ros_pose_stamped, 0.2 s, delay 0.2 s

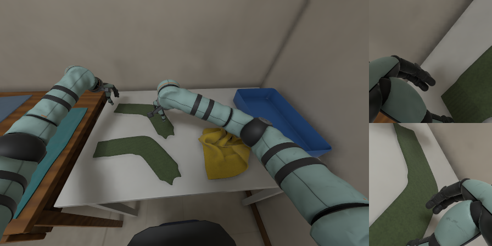R 596 55 79, 0 0 -100, 90 44 0, 51, tips 13 9 105, 18 71 106, 3 74 105. L 738 302 77, 0 0 -100, -99 13 0, 50, tips 13 -9 105, 18 -71 106, 4 -74 105. Base. Head -6 37. Camera 188 -7 493, 65 -8 -76, -10 -100 2
right_pose: {position: {x: 0.5964, y: 0.0552, z: 0.0790}, orientation: {x: 0.531, y: 0.847, z: 0.000, w: 0.002}}
right_gripper: {position: 0.0506}
right_thumb: {thumb_x: 0.0128, thumb_y: 0.0094, thumb_z: 0.1048}
right_index: {index_x: 0.0177, index_y: 0.0714, index_z: 0.1057}
right_middle: {middle_x: 0.0035, middle_y: 0.0739, middle_z: 0.1053}
left_pose: {position: {x: 0.7378, y: 0.3016, z: 0.0767}, orientation: {x: 0.661, y: -0.750, z: 0.000, w: 0.002}}
left_gripper: {position: 0.0505}
left_thumb: {thumb_x: 0.0128, thumb_y: -0.0095, thumb_z: 0.1049}
left_index: {index_x: 0.0177, index_y: -0.0714, index_z: 0.1057}
left_middle: {middle_x: 0.0036, middle_y: -0.0737, middle_z: 0.1053}
base: {forward: 0.0000, left: 0.0000, turn_left: 0.000}
head: {pan: -0.099, tilt: 0.650}

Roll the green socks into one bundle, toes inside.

right_pose: {position: {x: 0.5959, y: 0.0553, z: 0.0492}, orientation: {x: 0.531, y: 0.847, z: -0.002, w: 0.001}}
right_gripper: {position: 0.0245}
right_thumb: {thumb_x: 0.0134, thumb_y: 0.0205, thumb_z: 0.1032}
right_index: {index_x: 0.0177, index_y: 0.0622, index_z: 0.1051}
right_middle: {middle_x: 0.0035, middle_y: 0.0675, middle_z: 0.1048}
left_pose: {position: {x: 0.7444, y: 0.3011, z: 0.0485}, orientation: {x: 0.661, y: -0.750, z: 0.001, w: 0.001}}
left_gripper: {position: 0.0245}
left_thumb: {thumb_x: 0.0134, thumb_y: -0.0205, thumb_z: 0.1032}
left_index: {index_x: 0.0177, index_y: -0.0635, index_z: 0.1046}
left_middle: {middle_x: 0.0036, middle_y: -0.0673, middle_z: 0.1048}
base: {forward: 0.0001, left: 0.0002, turn_left: 0.000}
